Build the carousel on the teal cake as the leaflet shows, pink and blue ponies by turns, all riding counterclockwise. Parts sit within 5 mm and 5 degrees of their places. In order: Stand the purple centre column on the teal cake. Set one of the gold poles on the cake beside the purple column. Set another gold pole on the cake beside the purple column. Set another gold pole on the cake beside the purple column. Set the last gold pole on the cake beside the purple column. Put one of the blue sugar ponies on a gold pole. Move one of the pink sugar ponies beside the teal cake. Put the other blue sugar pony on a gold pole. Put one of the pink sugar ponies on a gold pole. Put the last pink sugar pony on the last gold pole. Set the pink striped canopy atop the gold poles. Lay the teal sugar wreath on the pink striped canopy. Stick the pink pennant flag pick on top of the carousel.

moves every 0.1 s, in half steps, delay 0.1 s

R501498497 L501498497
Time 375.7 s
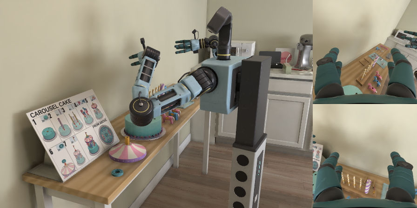C517 R532544700402515511510490599112t519434631i519566631m481566631r481434631e616605704 L484550632481518596594477523112t519566631i519434631m481434631r481566631e487588520

R501496497 L501496497
R502488499e500490500 L501488497e500490500
R502476499e499478498 L502476499e500476500
R504462499e501464497 L502462499e500462500
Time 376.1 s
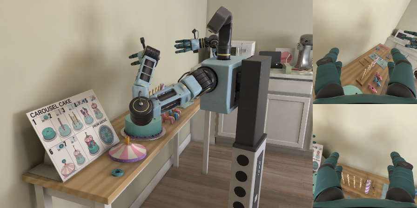C517 R532542700402515511510490599112t519434631i519566631m481566631r481434631e616603704 L484548632480518596594477524112t519566631i519434631m481434631r481566631e487586520

R503450497e501450502 L504450499e499452503
R503438497e499438509 L503438497e496446506
R501436497e499438509 L501436497e496446508
R502442499e499442504 L501440497e498446505
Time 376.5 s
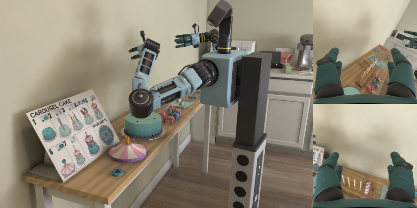C517 R532532700402515511510490599112t519434631i519566631m481566631r481434631e616594705 L484539632480518596594477524112t519566631i519434631m481434631r481566631e486577520

R502446499e500448500 L502446499e499450503
R502448499e500450500 L504448499e500448500
R501448497e499452498 L504450499e500450500
R501448497e499450498 L503450497e502450499
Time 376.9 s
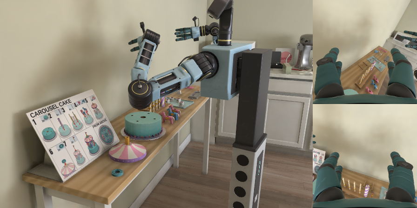C517 R532522700402515511510490599112t519434631i519566631m481566631r481434631e616584705 L484529632480518596594477524112t519566631i519434631m481434631r481566631e486568521

R503448497e499448498 L501448497e502448499
R503446497e500448500 L501446497e500448500
R504446499e500448500 L501444497e499448503
R502446499e500448500 L502446499e499448503
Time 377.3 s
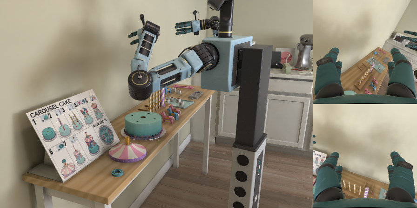C517 R532514700402515511510490599112t519434631i519566631m481566631r481434631e616575705 L484520632480518596594477524112t519566631i519434631m481434631r481566631e486559521

R502448499e500448500 L502448499e500448500
R501448497e500448500 L502448499e500448500
R501448497e500450500 L503448497e500450500
R501448497e500450500 L503448497e500450500
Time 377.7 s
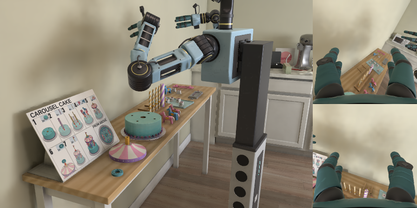C517 R532504700402515511510490599112t519434631i519566631m481566631r481434631e616566705 L484510632480518596594477524112t519566631i519434631m481434631r481566631e486550521

R503448497e500450500 L503450497e500450500
R504452499e501454497 L501452497e502452499
R504460499e501462491 L501460497e504454494
R501472497e501474489 L502472499e504466494
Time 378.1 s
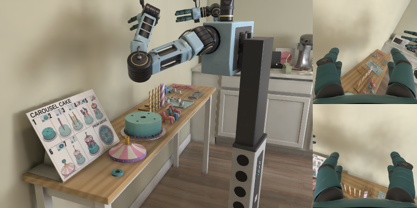C517 R532497700402515511510490599112t519434631i519566631m481566631r481434631e616558705 L484503632481518596594477524112t519566631i519434631m481434631r481566631e486541520

hold
R501494497 L501494497
hold
hold
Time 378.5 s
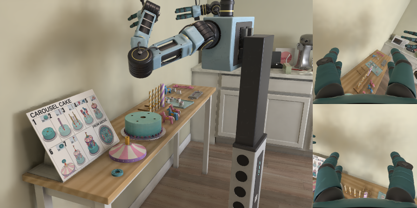C517 R532495700402515511510490599112t519434631i519566631m481566631r481434631e616557704 L484502632481518596594477523112t519566631i519434631m481434631r481566631e487539520

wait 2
R504498499
R503512509496504495500
R502542537486512484500e529496499
R504584575473524469500e558490495
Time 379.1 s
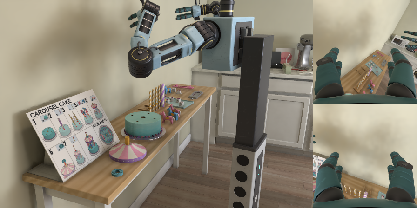C517 R532497701402517512511491599112t519434631i519566631m481566631r481434631e617557703 L484502632480518596594477524112t519566631i519434631m481434631r481566631e487539520

R516628609461538454500e583476495
R538664631455548442500e599464492
R564686639454558433500e601448493
R588688633456562428500e596430497 L504498499
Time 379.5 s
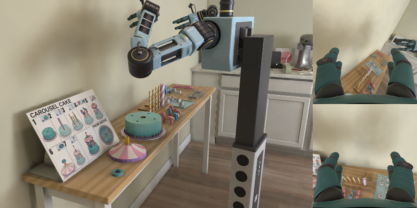C517 R535520720415546525532508594112t519434631i519566631m481566631r481434631e633553702 L484502632481518596594477523112t519566631i519434631m481434631r481566631e487539519

R600672614463562430500e579420503
R601644592472558436500e558418508
R588610567480548448500e537428510
R565572543489534462500e522444509
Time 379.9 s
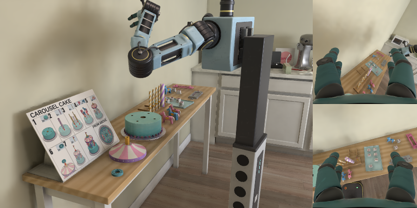C517 R552550740451580535565507576112t519434631i519566631m481566631r481434631e644541702 L484502632481518596594477523112t519566631i519434631m481434631r481566631e487539520

R538538523e509464508
R518512509499508490500
R506502500
hold
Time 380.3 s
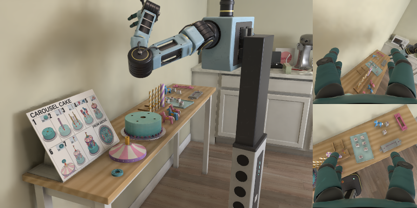C517 R559557745466587537574501567112t519434631i519566631m481566631r481434631e645537703 L484502632481518596594477524112t519566631i519434631m481434631r481566631e487539520

hold
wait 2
R502496495
hold
hold
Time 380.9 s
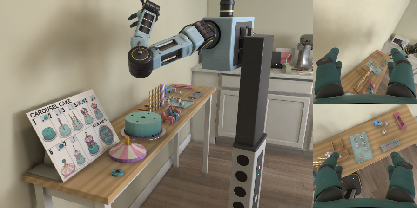C517 R559557745466587537574500567112t519434631i519566631m481566631r481434631e646537703 L484502632480518596594477524112t519566631i519434631m481434631r481566631e487539520

hold
Rt500507500i500493500m500493500r500507500 L498528494492502501500t500493500i500507500m500507500r500493500
Rt500512500i500488500m500488500r500512500 L495558491484506501500t500488500i500512500m500512500r500488500
Rt500512500 L492592490475510500500t500488500i500512500m500512500r500488500
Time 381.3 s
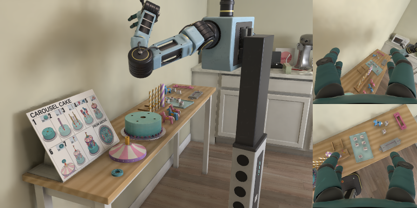C517 R559557745466587537574500567099t519443631i519558632m481558632r481442632e646537703 L483508632482524596595479523099t519557631i519442631m481442631r481558631e488539518

R502498495t500511500i500489500m500489500r500511500 L490610489468512500500t500489500i500511500m500511500r500489500
Rt500511500i500489500m500489500r500511500 L490620489465512502500t500489500i500511500m500511500r500489500
Rt500511500i500489500m500489500r500511500 L492624490463512502500t500489500i500511500m500511500r500489500
Rt500511500i500489500m500489500r500511500 L492624490463512502500t500489500i500511500m500511500r500489500
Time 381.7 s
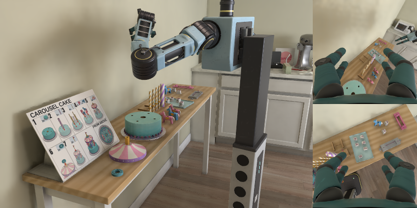C517 R559557744466587537574500567077t519455631i519547632m481547632r481453632e646537702 L482526630488540591596483520077t519546631i519453631m481453631r481547631e491539513

Rt500511500i500489500m500489500r500511500 L492624490463512502500t500489500i500511500m500511500r500489500
Rt500511500i500489500m500489500r500511500 L492624490463512504500t500489500i500511500m500511500r500489500
Rt500512500i500489500m500489500r500511500 L492624490461512505500t500495500i500511500m500511500r500489500
Rt500510500i500489500m500489500r500511500 L492624490461512505500t500495500i500505500m500505500r500495500
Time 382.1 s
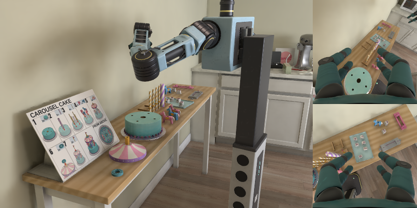C517 R559557745466587537574500567051t519468631i519535632m481535632r481465632e646537703 L480549629494559581598488516052t519533631i519465631m481465631r481535631e492542513

Rt500506500i500494500m500494500r500506500 L490622491462512507500t500497500i500505500m500505500r500495500
Rt500503499i500494499m500494499r500506499 L490622491464512506500t500491499i500511498m500511498r500489498
Rt500504499i500495499m500495499r500505499 L490622491464512506500t500499499i500502499m500502499r500498499
Rt500510497i500486496m500486496r500514496 L492622490464512506500
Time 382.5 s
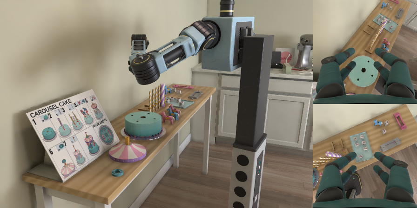C517 R559557745466587537574500567034t519476631i519526631m481526631r481474631e646537702 L478573627498577564599495510040t519528631i519472631m481472631r481528631e491546517

Rt500503499i500495499m500495499r500505499 L495618491465512508500t500503500
Rt500497501i500501501m500501501r500499501 L495602491468510507500
L496578493477508506500
L498546494486504503500i500500501m500500501r500500501
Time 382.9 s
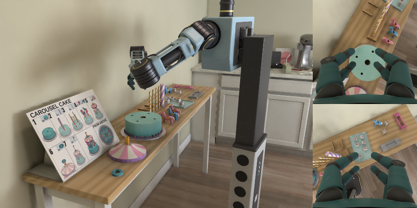C517 R559557745466587537574500567033t519475631i519524631m481524631r481476631e646537702 L477591626498586550600499504044t519530631i519470630m481470630r481530630e491551523

hold
hold
hold
hold
hold
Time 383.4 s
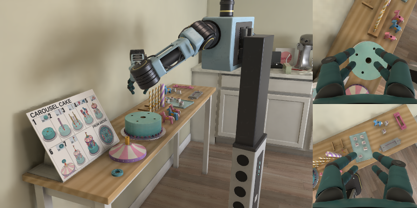C517 R559557745466587537574500567034t519475631i519525631m481525631r481475631e646537702 L477592626498587549600500504044t519530631i519470631m481470631r481530631e491551524

hold
hold
L501498496
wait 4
B500497501
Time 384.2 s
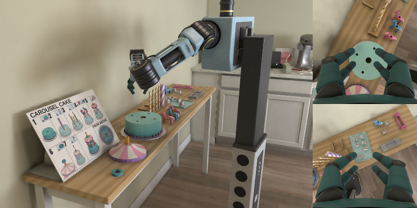C517 R559557745466587537574500567034t519475631i519525631m481525631r481475631e646537702 L477592626498587549600500504044t519530631i519470631m481470631r481530631e491551524

B501492504
B502485506
B502479509
R504502505500500500500 B503473511
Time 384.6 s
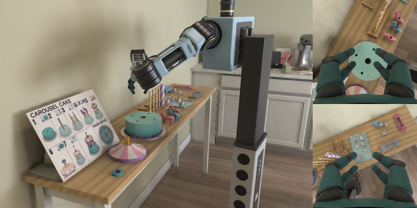C517 R558556748466587536573500569034t519475631i519525631m481525631r481475631e646537708 L478592628498587549600499506044t519530631i519470631m481470631r481530631e494551527

L506498504 B504467514
B505462516
B505457518
B505453520
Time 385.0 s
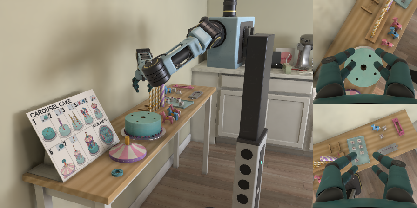C517 R558557761464587535570500572034t519475631i519525631m481525631r481475631e647537725 L484592638495587549599500510044t519530631i519470631m481470631r481530631e504551537

B506448522
B507445523
B507442524
B507439525
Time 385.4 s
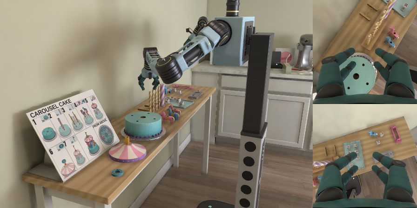C517 R556557783462587532564500577034t519475631i519525631m481525631r481475631e648537750 L492592654492587548598500518044t519530631i519470631m481470631r481530631e518551552

B508436527
B509435528
B508435528
B508434527
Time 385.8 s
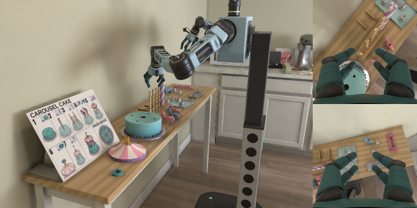C517 R553557802459587529558500581034t519475631i519525631m481525631r481475631e646537779 L498592669488587547597500525044t519530631i519470631m481470631r481530631e533551572

B508434527
B508435527
B508437527
R501498497 B508439526
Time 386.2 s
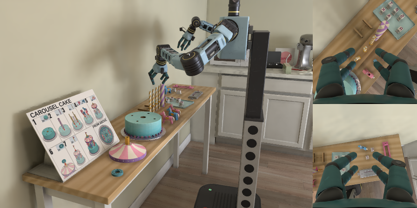C517 R547557826457587525550500586034t519475631i519525631m481525631r481475631e642537808 L504592689484587546594500534044t519530631i519470631m481470631r481530631e546551592

B508441525
B507444523
B506448522
B506453520
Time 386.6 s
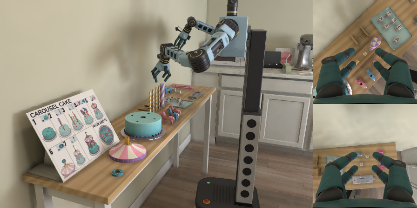C517 R540557844455587522544500590034t519475631i519525631m481525631r481475631e637537833 L507592704481587545592500540044t519530631i519470631m481470631r481530631e556551611

B505457518
B504462516
B504467514
B503473511
